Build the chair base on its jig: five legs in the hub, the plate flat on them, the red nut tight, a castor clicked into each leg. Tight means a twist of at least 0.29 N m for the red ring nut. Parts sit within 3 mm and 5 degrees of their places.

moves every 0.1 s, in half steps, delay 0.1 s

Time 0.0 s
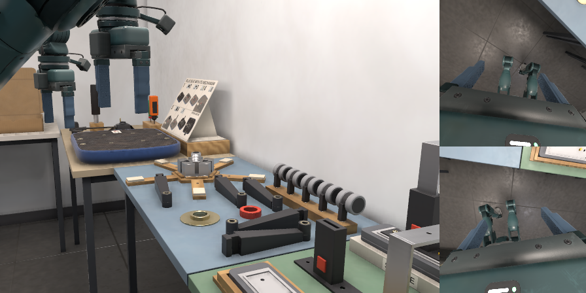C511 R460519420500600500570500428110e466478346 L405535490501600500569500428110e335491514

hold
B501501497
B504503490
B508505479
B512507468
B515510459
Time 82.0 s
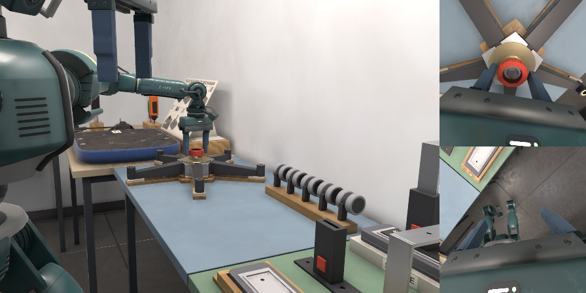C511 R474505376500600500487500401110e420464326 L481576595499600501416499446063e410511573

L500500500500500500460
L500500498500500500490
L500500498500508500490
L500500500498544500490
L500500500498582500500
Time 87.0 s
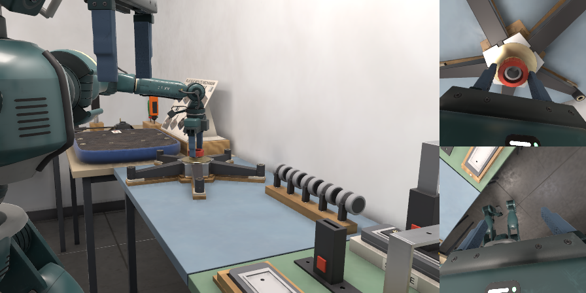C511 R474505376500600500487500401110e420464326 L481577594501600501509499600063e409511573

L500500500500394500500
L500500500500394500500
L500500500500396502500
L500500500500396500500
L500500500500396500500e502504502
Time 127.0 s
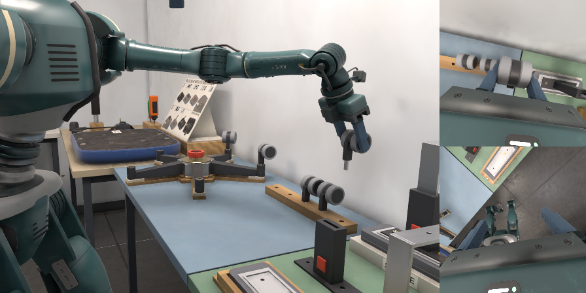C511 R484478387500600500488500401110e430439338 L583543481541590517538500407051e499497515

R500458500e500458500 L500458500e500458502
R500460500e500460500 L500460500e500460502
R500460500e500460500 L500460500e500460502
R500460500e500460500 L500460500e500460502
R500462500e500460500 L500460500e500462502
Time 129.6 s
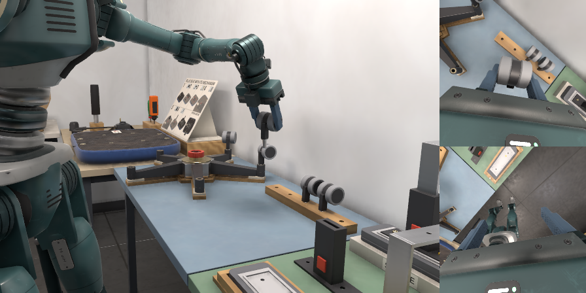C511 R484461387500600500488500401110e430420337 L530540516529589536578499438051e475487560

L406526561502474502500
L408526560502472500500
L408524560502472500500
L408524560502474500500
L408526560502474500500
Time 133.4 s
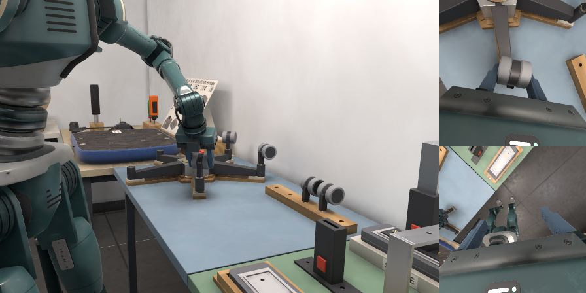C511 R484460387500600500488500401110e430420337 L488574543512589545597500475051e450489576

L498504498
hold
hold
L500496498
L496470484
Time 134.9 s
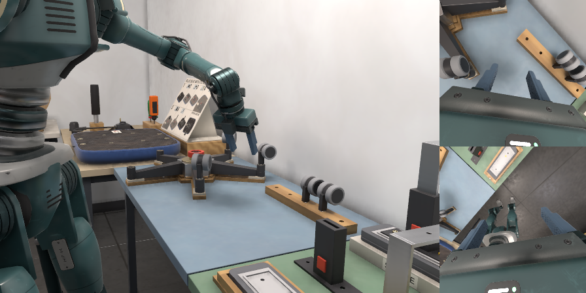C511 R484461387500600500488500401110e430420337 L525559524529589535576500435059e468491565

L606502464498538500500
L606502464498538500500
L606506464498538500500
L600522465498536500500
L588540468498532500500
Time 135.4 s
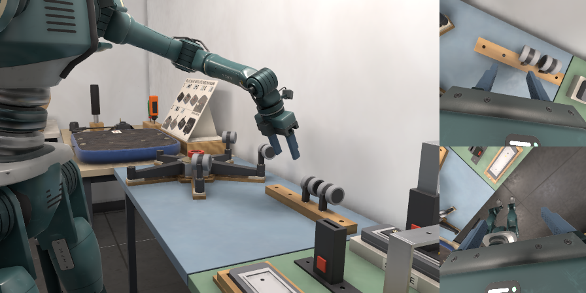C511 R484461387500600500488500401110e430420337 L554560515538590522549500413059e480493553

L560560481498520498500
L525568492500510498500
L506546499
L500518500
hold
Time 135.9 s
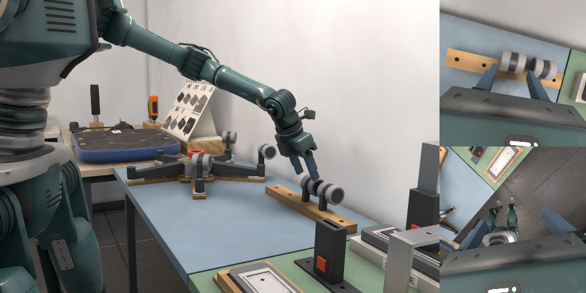C511 R484461387500600500488500401110e430420337 L562572512541589518540500408059e483498545

hold
hold
hold
L509526507500502500500
L520552513500504500500
L520556511
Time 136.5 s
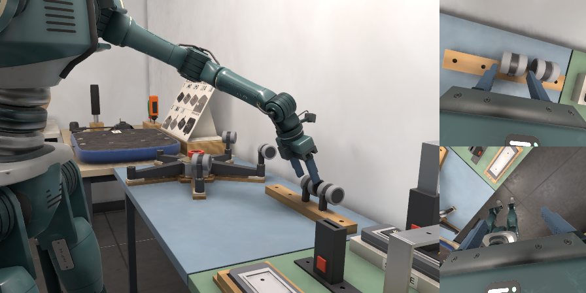C511 R484461387500600500487500401110e430420337 L564577513541589517538500408059e483500542

L517542507
L509522503
L502506502
hold
L500498500500500500460
L500500500500500500460
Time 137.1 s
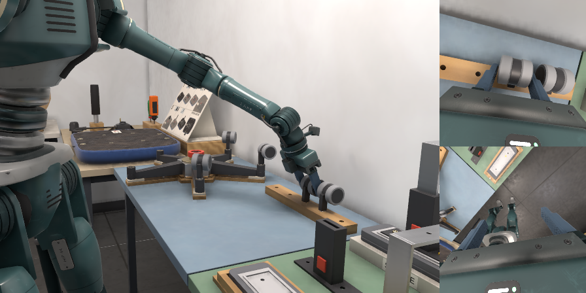C511 R484461387500600500488500401110e430420337 L567583515541589517538500408059e484503539

L500500500500500500460
L500500500500500500490
L500496500500500500490
L502474500500500500490
L504452501
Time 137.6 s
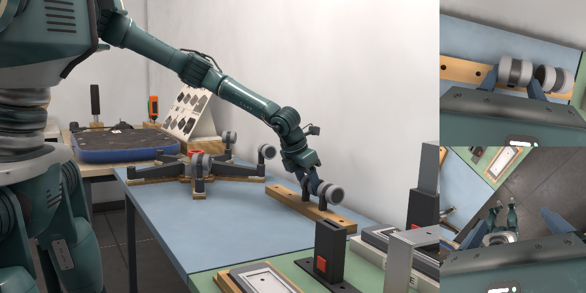C511 R485461387500600500488500401110e430420337 L567581515541589517538500408051e484502540

L504440501
L502444502
L500468500
L502488500
hold
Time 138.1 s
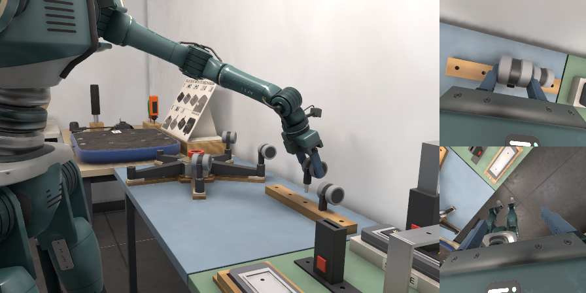C511 R484461387500600500488500401110e430420337 L567570515541590517538500408051e484497543

hold
L500464500
L500428500
L498404502
L491402509500498502500
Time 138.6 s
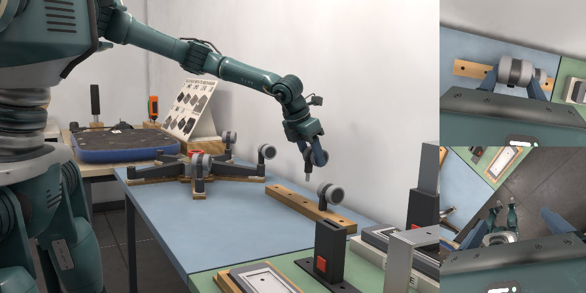C511 R484461387500600500488500401110e430420337 L567560515541589517538500408051e484494546

L472412530500492500500
L452434554500484500500
L434464571500478500500
L427486578502474500500
L423498582502472500500
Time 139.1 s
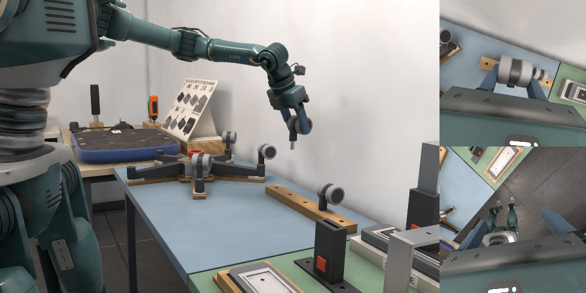C511 R484461387500600500488500401110e430420337 L553543529538589523552500415051e474484563

L423500582500474500500
L423500580500474500500
L425500580502474500500
L425500580502474500500
L423500580502474500500
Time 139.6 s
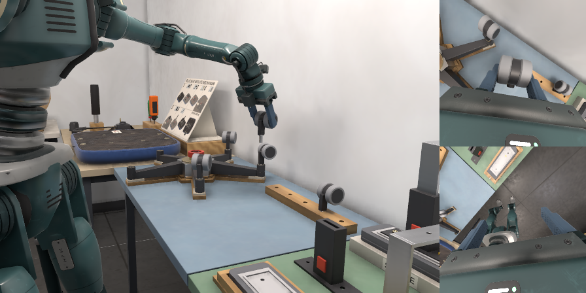C511 R484461387500600500487500401110e430420337 L532543551532589532572500430051e455479576

L423500580502474500500
L423500580500474500500
L423500578500474500500
L423498578502474500500
L421498581502474502500
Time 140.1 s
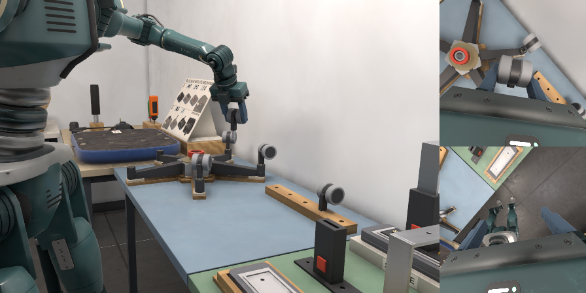C511 R484461387500600500487500401110e430420337 L511543573524589540587499450051e435470583

L423498580500474502500
L423500578500474500500e436468502
L423500578502474500500e431474500
L423498578502474500500
L423498578502474500500
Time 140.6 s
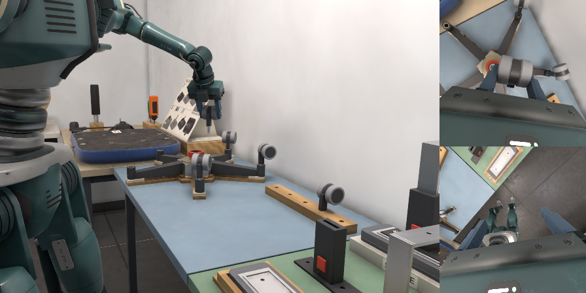C511 R484460387500600500488500401110e430420337 L490543595513588545596499473051e417461583

L421500579502474502500
L423498580502474500500
L423498578500474500500
L423498578500474500500e464484489
L423498576502474500500e464490489
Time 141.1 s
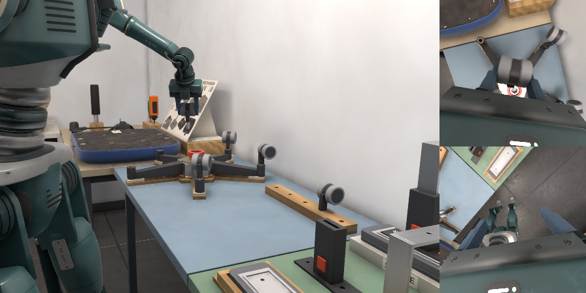C511 R484461387500600500487500401110e430420337 L469543616501588547600500497051e405454581

L423498578502474500500e470492490
L423498578502476502500e481492493
L423502576500476502500e487496496
L426514572500476500500e494504499
L431530567502476500500
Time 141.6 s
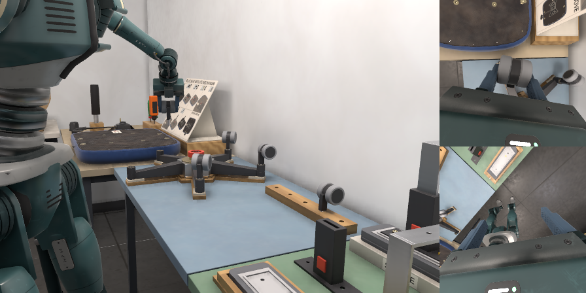C511 R484461387500600500488500401110e430420337 L447544637490588547598500521051e400453579

L456564543502484500500
L484590517
L500594502e549540517
L502578500
L502544498
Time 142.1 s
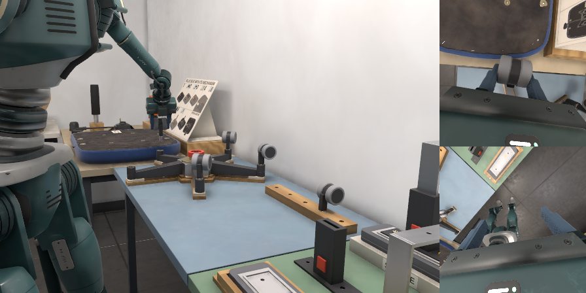C511 R485461387500600500488500401110e430420337 L442565643487587547596500527051e411462583

L500514498
hold
hold
L500502498
L497504496498500500500
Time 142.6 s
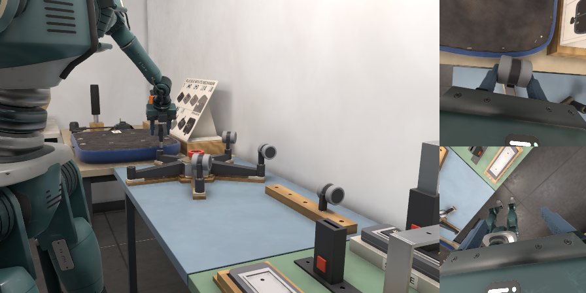C511 R484461387500600500487500401110e430420337 L441567643487587547596500527051e412463583

L495506495
L495506495
L497504496
L498506500
L498512500
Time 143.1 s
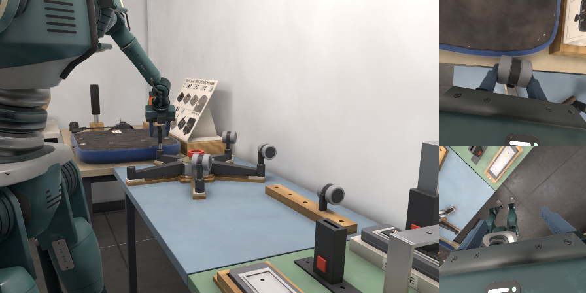C511 R484461387500600500488500401110e430420337 L441569642487588546596500527051e413463583

L500518500
L502524500
L500532500500500502500
L500532500
L500530498
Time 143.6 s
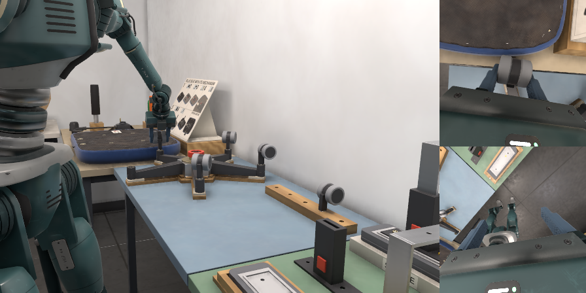C511 R484461387500600500488500401110e430420337 L441574642486588546596501527051e418466584

L500534498e538514500
L500540498
L502540498
hold
hold
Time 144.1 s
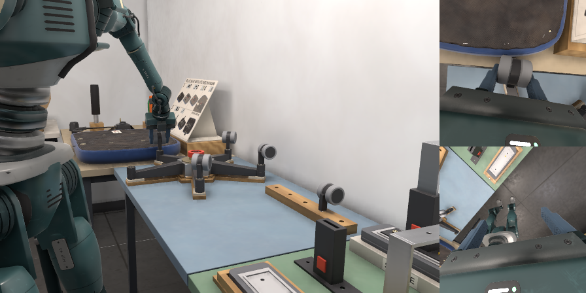C511 R484461386500600500488500401110e430420337 L440575642486587548596500528051e421466584

hold
L502522498
L502506500
L502496500
L500492498
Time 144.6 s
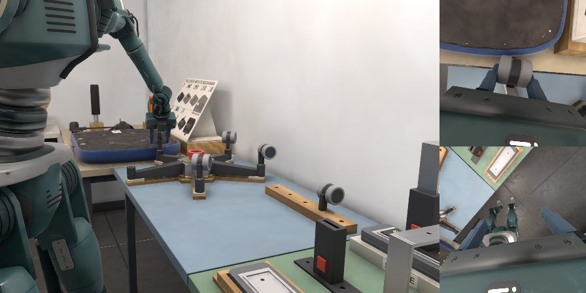C511 R484461388500600500488500401110e430420337 L441575643485587547596501527051e420465584

L500490498
hold
L498494498495500497500
hold
hold
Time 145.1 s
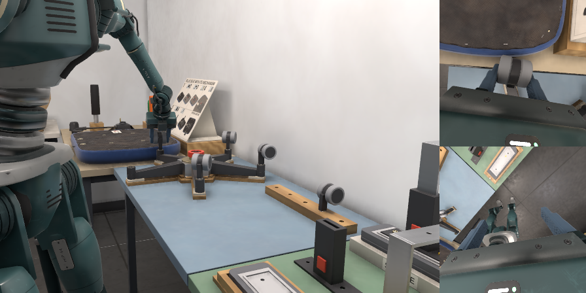C511 R485460388500600500488500401110e430420337 L441574643485587547596501527051e420465584

L498498498
L498502498495500497519
hold
hold
hold
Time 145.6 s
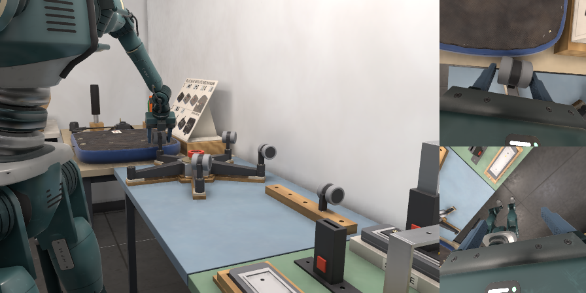C511 R484461387500600500488500401110e430420337 L440574643486588546596501527070e420465584

L503498495
L506470483
L511440468
L522426456500504500500
L537432448500510500500
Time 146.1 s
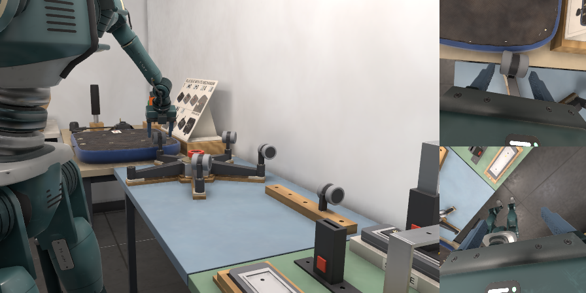C511 R484461387500600500488500401110e430420337 L443564636487588546597500526070e411458582

L555460435500516502500
L569486423500522502489e500500500
L579500417500524500500e509508503
L579500417500524498500e521510505
L577502418500524500500e525514506
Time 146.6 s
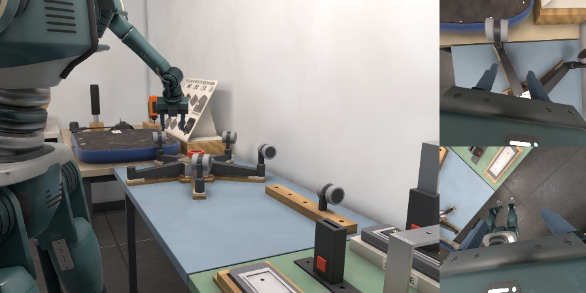C511 R484461387500600500487500401110e430420337 L461558616496588547600501507059e410457582

L577502418498526500500
L577502418498526500500
L574502416498524500500
L575502418500524500500
L575500418500524500500
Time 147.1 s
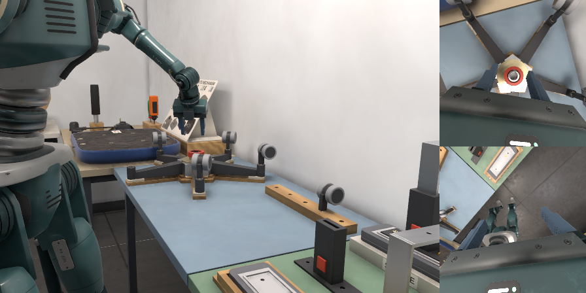C511 R484461387500600500487500401110e430420337 L480559596506588546599501486059e419462584

L576500416498524500500
L576502416498524498500
L575502418500524498500
L574500416500524500500
L576500416498524500500
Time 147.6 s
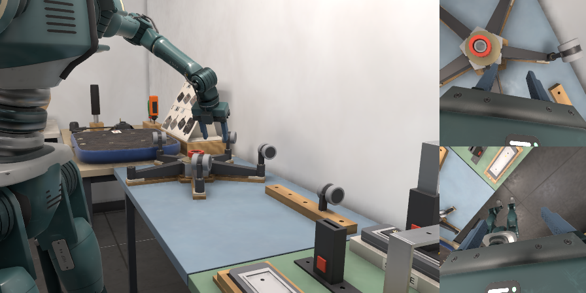C511 R484461387500600500488500401110e430420337 L503559571518589543592501461059e438473582

L576502416498524500500e572530479
L574502416498524500500
L576500416500524500500
L574502416498524500500
L576500414498526500500
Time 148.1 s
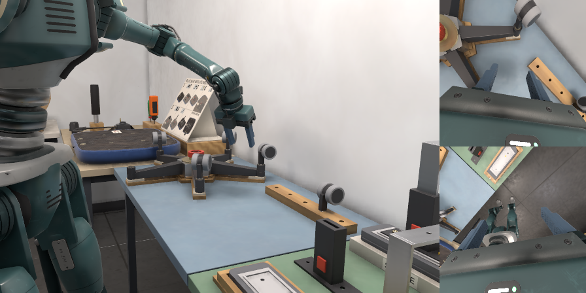C511 R484461387500600500488500401110e430420337 L521559550525589538582501443059e454480576

L574500414498526500500
L574500414500524500500
L574500416500524500500
L574500414498524500500
L572502416498524498500
